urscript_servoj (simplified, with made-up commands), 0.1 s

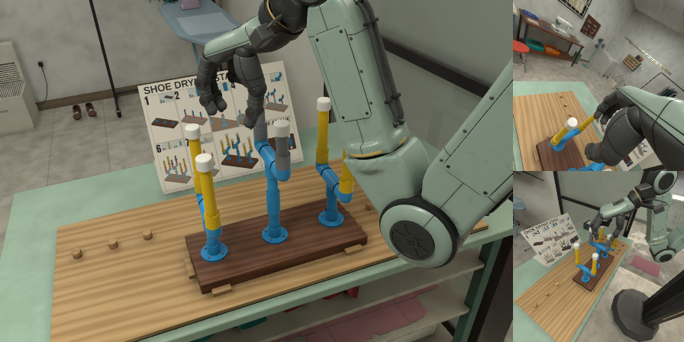R joints -21 14 141 1 -112 -1, 503 187 395, 11 4 -99, 91 39 12, 51, tips 19 21 148, 31 92 149, 9 91 150, -14 48 79. Torso joints 825. Base. Camera -80 436 695, 75 -37 -55, -47 -88 -6
servoj([-0.3653, 0.2478, 2.4682, 0.0192, -1.9540, -0.0231])
rq_move(142)
set_thumb([0.019, 0.021, 0.148])
set_index([0.031, 0.092, 0.149])
set_middle([0.009, 0.091, 0.150])
set_ring([-0.014, 0.048, 0.079])
set_torso([0.825])
set_base([0.000, 0.000, 0.0000])

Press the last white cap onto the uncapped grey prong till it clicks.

servoj([-0.5016, 0.2831, 2.3996, -0.0807, -1.9115, 0.0490])
set_thumb([0.020, 0.022, 0.148])
set_index([0.031, 0.090, 0.149])
set_middle([0.008, 0.090, 0.149])
set_base([0.000, 0.000, 0.0002])
